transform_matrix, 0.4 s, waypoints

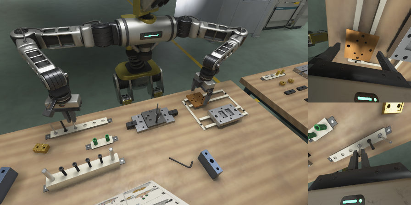R 292 -434 75, 0 0 -100, -28 -96 0, 10. L 338 206 49, 0 0 -100, 100 -3 0, 110. Base. Camera 813 -338 627, -62 35 -70, 42 90 8
right matrix: 0.959 -0.284 -0.002 0.292 -0.284 -0.959 0.000 -0.434 -0.002 0.001 -1.000 0.075; gripper: 0.010
left matrix: 0.029 1.000 0.004 0.338 1.000 -0.029 0.001 0.206 0.001 0.004 -1.000 0.049; gripper: 0.110
base: 0.000 0.000 0.000

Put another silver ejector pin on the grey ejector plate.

right matrix: 0.959 -0.284 -0.001 0.292 -0.284 -0.959 0.000 -0.432 -0.001 0.000 -1.000 0.083; gripper: 0.000
